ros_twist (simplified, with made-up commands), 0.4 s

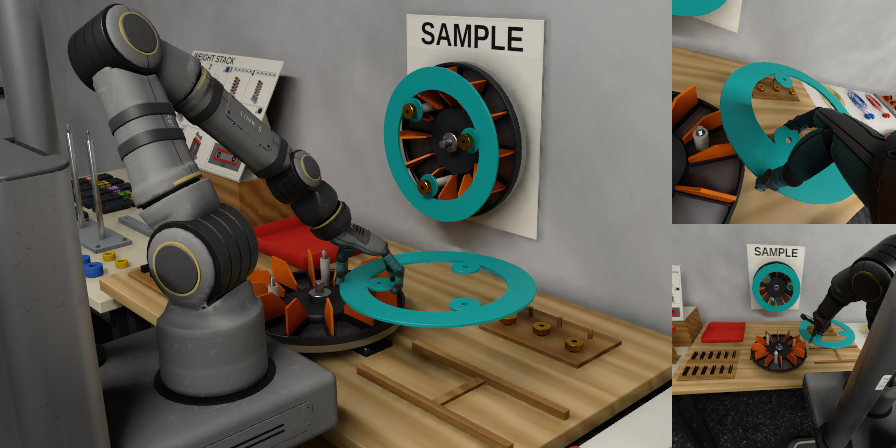R 385 91 940, 13 23 -96, 70 -71 -7, 73, tips 13 -1 104, 17 87 105, 3 84 106. Base. Camera -383 -813 1430, 59 74 -31, 78 -63 -4

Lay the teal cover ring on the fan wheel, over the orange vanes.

twist: {linear: {x: -0.038, y: 0.159, z: -0.002}, angular: {x: 0.00, y: -0.01, z: 0.43}}
gripper: {position: 0.058}
thumb: {thumb_x: 0.000, thumb_y: 0.000, thumb_z: 0.000}
index: {index_x: 0.000, index_y: 0.000, index_z: 0.000}
middle: {middle_x: 0.000, middle_y: 0.000, middle_z: 0.000}
cmd_vel: {linear: {x: 0.000, y: 0.000}, angular: {z: 0.000}}
